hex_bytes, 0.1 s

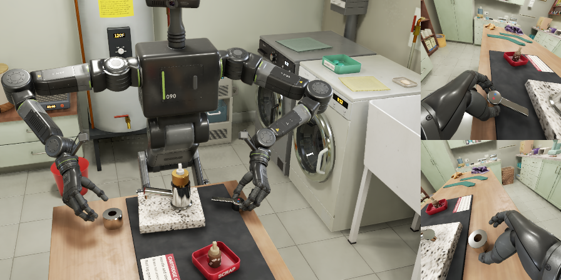R -329 790 1069, 70 71 -12, -17 0 -99, 75, tips 15 2 125, 24 92 125, 6 93 126, -10 40 66, -21 39 60. L 94 818 1130, -62 71 -34, -49 0 87, 35, tips 15 -19 124, 24 -69 126, 6 -69 125, -10 -40 66, -22 -39 60. Base. Camera 850, 0 47 88, 100 0 0

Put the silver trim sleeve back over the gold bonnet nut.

8007FB8528008008003718008008008008008008008008008008008008008008008328067D5800800800CEB8067CA7EB7FF81C7F08008137F5800800800800800800800800800
